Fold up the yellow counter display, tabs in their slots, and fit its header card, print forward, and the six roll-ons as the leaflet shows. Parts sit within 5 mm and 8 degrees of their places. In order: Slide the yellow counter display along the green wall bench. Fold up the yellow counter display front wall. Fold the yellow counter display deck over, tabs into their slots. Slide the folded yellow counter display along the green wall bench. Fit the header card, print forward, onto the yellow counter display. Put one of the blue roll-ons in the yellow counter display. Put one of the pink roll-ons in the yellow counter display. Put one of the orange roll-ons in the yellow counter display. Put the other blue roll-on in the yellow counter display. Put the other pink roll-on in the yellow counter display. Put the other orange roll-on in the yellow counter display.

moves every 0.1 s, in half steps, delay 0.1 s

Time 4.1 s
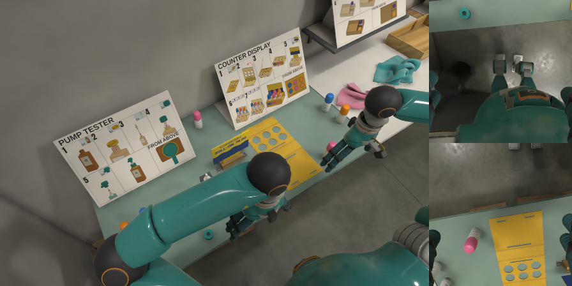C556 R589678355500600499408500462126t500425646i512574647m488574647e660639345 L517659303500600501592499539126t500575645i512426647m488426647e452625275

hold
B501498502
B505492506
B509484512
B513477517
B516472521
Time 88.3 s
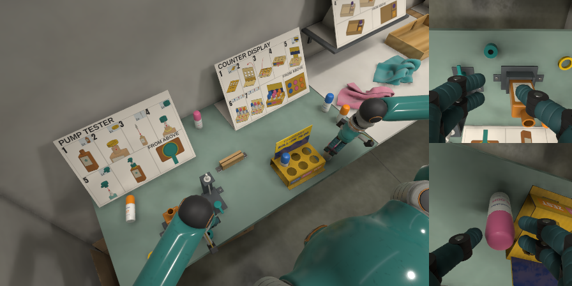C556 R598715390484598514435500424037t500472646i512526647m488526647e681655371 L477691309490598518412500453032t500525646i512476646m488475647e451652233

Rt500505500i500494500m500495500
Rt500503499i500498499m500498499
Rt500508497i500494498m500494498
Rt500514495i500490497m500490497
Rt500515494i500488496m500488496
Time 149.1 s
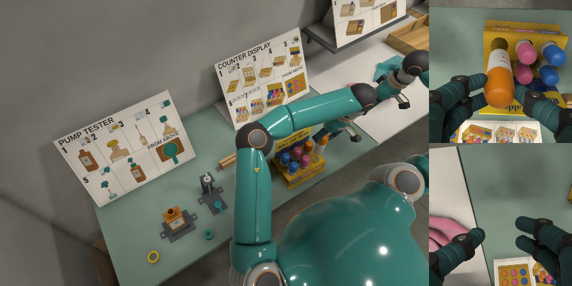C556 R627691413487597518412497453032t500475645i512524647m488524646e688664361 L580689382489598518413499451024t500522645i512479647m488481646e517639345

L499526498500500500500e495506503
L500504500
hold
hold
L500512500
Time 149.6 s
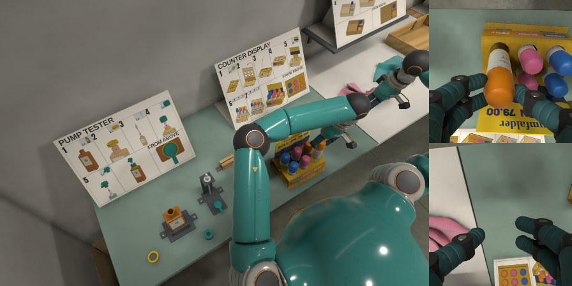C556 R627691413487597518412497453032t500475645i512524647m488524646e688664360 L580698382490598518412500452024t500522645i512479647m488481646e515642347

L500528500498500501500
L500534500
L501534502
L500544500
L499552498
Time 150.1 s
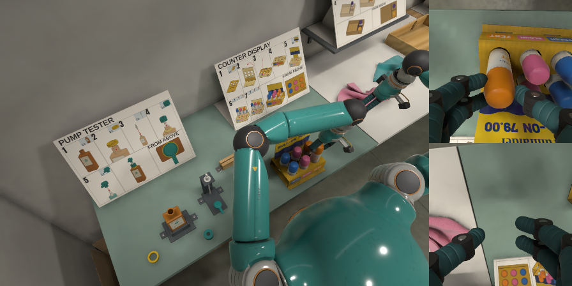C556 R627691413487597518412497453032t500475645i512524647m488524646e688664361 L580705383489598517412499452024t500522645i512479647m488481646e515646348

L500546500e501516506
L500532500
L502516499
hold
L500500500
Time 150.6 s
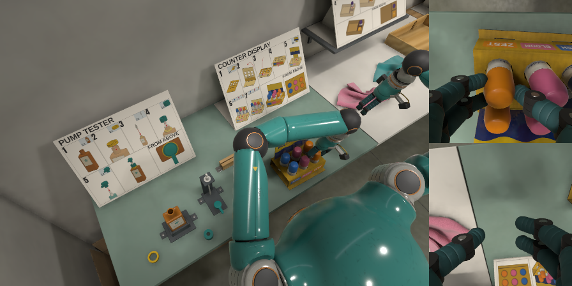C556 R627691413487597518412497453032t500475645i512524647m488524646e688664360 L580714383489598517412499452024t500521645i512479647m488481646e515650350

hold
Lt500491497i500509497m500505498
Lt500497499i500503499m500502499
Lt500501500i500499500m500499500
Lt500502500i500498500m500498500
Lt500503500i500498500m500497500
Lt500502500m500498500
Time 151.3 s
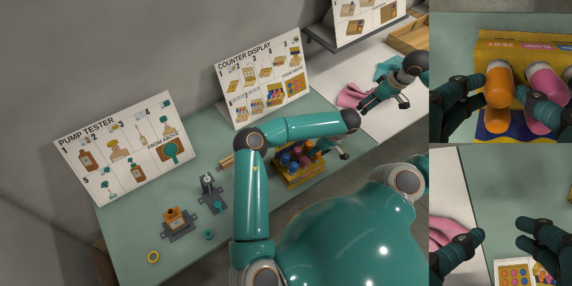C556 R627691413487597518412497453032t500475645i512524647m488524646e688664360 L580714383489598517412499452028t500523645i512477647m488480646e515650350

Li500499500
hold
L500496500
L501466497
L501432493
L493410490m500498500
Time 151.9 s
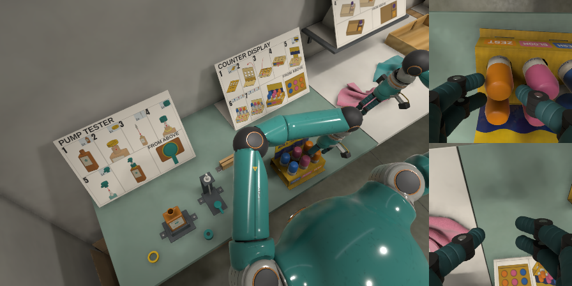C556 R627691413487597518412497453032t500475645i512524647m488524646e688664360 L580712382489598517412499452031t500525645i512475647m488478646e515649350

L483398493501500502500
L475396496e486446474
L472398495i500501500e485448472
L473408496e487458475
L477422496e491468480
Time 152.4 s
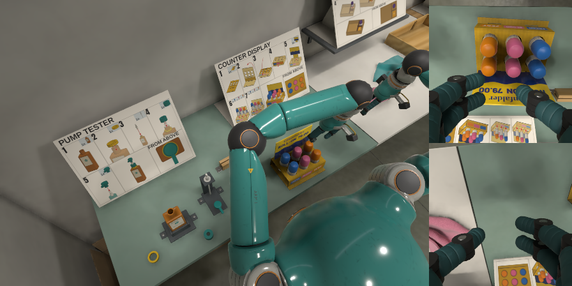C556 R627691413487597518412497453032t500475645i512524647m488524646e688664360 L574682380489598518412499452032t500525645i512475647m488476646e512636344

L487454498e498482488
Le500494496
hold
hold
hold
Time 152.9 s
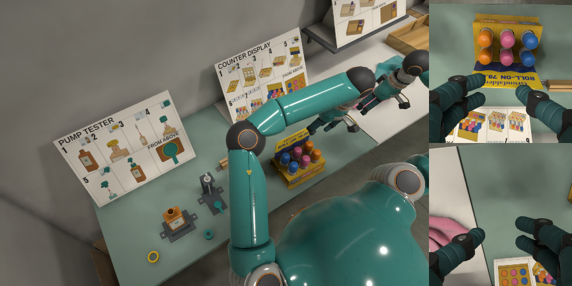C556 R627690413487597518412497453032t500475645i512524647m488524646e688664360 L572674380489598518412499452032t500525645i512476647m488476646e511631341

L500500500
hold
hold
hold
hold
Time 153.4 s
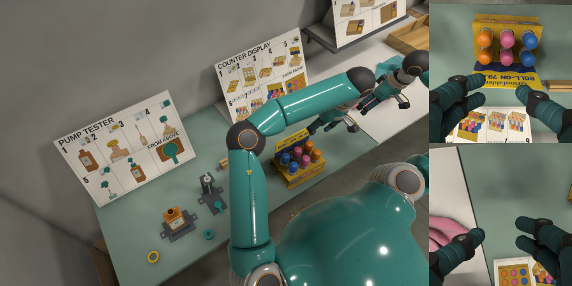C556 R627691413487597518412497453032t500475645i512524647m488524646e688664360 L572674380489598518412499452032t500525645i512476647m488476646e511631341

hold
hold
hold
hold
hold
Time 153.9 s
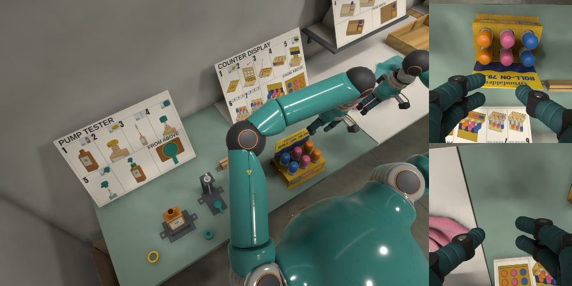C556 R627691413487597518412497453032t500475645i512524647m488524646e688664360 L572674380489598518412499452032t500525645i512476647m488476646e511631341

done
